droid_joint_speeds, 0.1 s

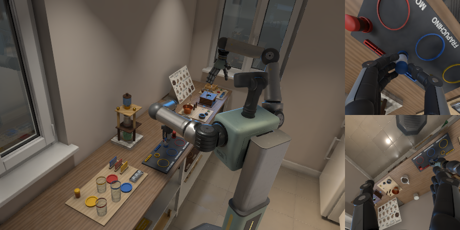R joints 156 11 -143 79 -84 68 39, 525 -195 562, 0 0 -100, 0 100 0, 126, tips 0 -75 145, 23 74 147, 0 74 147, -23 74 147. L joints 89 20 -109 77 -67 0 127, 613 115 88, 9 -2 -100, -93 34 -9, 25, tips 0 20 145, 23 -16 146, 0 -22 147, -23 -16 146. Torso joints 788. Base. Camera -645 906 1198, 72 -47 -52, -50 -86 9

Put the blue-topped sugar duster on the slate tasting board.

[0.00, 0.00, 0.00, 0.00, 0.00, 0.00, 0.00, 0.00, 0.000, 0.000, 0.000, 0.000, 0.000, 0.000, 0.000, 0.000, 0.000, 0.000, 0.000, 0.000, -0.04, 0.00, -0.01, -0.03, 0.03, -0.02, -0.03, 0.92, 0.000, 0.000, 0.000, 0.000, 0.000, 0.000, 0.000, 0.000, 0.000, 0.000, 0.000, 0.000, 0.000, 0.000, 0.000, 0.00]
